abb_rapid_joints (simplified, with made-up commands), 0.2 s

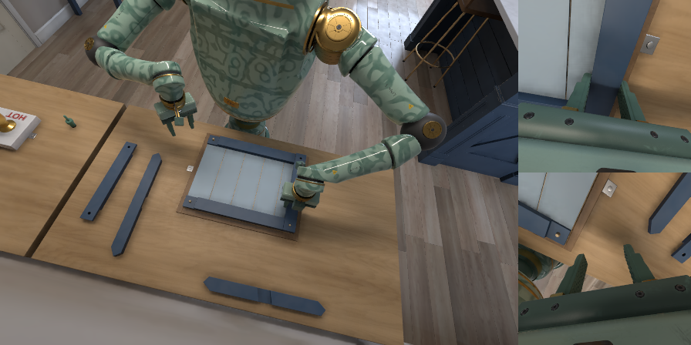R joints 54 31 -72 129 110 -135 78, 303 -99 129, 1 0 -100, 87 -50 1, 56. L joints 57 73 -88 118 85 -79 -92, 327 349 36, 0 1 -100, -26 97 1, 39. Torso joints 412. Base. Camera 654 300 794, -45 -13 -89, -46 88 10
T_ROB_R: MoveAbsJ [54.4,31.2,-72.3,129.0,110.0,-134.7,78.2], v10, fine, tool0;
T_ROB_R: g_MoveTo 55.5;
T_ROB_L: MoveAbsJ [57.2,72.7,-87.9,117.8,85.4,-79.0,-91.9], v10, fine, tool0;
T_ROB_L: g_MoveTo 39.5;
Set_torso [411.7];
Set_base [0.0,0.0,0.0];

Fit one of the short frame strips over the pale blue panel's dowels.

T_ROB_R: MoveAbsJ [54.5,31.0,-72.3,128.7,110.0,-134.7,78.0], v10, fine, tool0;
T_ROB_L: MoveAbsJ [56.2,71.6,-88.2,115.9,84.8,-77.8,-92.7], v40, fine, tool0;
T_ROB_L: g_MoveTo 23.5;
